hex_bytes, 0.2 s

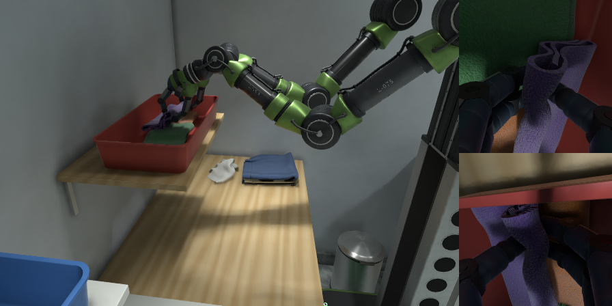R -159 327 1100, -40 91 6, 88 41 -24, 4, tips 0 -12 145, 12 11 147, -12 9 147. L -185 314 928, -41 91 5, -91 -41 10, 0, tips 0 12 145, 12 -4 147, -12 -4 146. Base. Camera 806, 0 43 90, 100 0 0

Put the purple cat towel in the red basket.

8008067FC800800800FFF80079D85280086082D80085F83A7F87F97FE800800800FFF800863855800798844800796846800800800
